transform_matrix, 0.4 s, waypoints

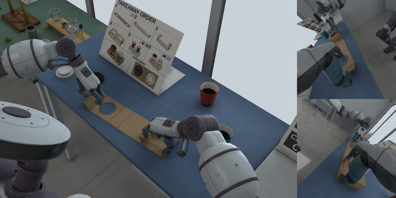R 588 -82 61, 0 20 -98, 0 98 20, 53, tips 21 8 153, 21 108 155, 9 54 93. L 612 288 34, 1 -3 -100, 1 100 -3, 28, tips 24 -25 134, 24 -92 135, 8 -55 93. Base. Camera 9 -501 1067, 54 42 -73, 62 -79 0
right matrix: -1.000 -0.005 0.004 0.588 -0.004 0.980 0.200 -0.082 -0.005 0.200 -0.980 0.061; gripper: 0.053; thumb: 0.021 0.008 0.153; index: 0.021 0.108 0.155; middle: 0.009 0.054 0.093
left matrix: -1.000 0.012 0.006 0.612 0.012 0.999 -0.030 0.288 -0.007 -0.030 -1.000 0.034; gripper: 0.028; thumb: 0.024 -0.025 0.134; index: 0.024 -0.092 0.135; middle: 0.008 -0.055 0.093
base: 0.000 0.000 0.000

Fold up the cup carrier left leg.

right matrix: -1.000 0.002 0.002 0.590 0.003 0.987 0.160 -0.082 -0.002 0.160 -0.987 0.050; gripper: 0.052; thumb: 0.021 0.007 0.153; index: 0.021 0.107 0.155
left matrix: -1.000 0.013 0.004 0.610 0.012 0.967 -0.255 0.305 -0.007 -0.255 -0.967 0.016; gripper: 0.029; thumb: 0.024 -0.024 0.134; index: 0.025 -0.092 0.135
